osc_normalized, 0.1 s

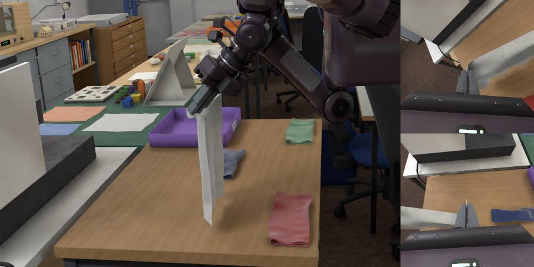R 419 -78 296, 66 -6 -75, -9 -100 0, 3. L 436 113 295, 66 -6 -75, -60 -65 -47, 2. Base. Camera 275 1360 618, 12 -95 -29, -99 -10 -7

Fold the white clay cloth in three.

[0.011, -0.007, -0.049, 0.000, 0.000, 0.000, 0.90, 0.004, -0.001, -0.049, 0.000, 0.000, 0.000, 1.00, 0.000, 0.000, 0.000]
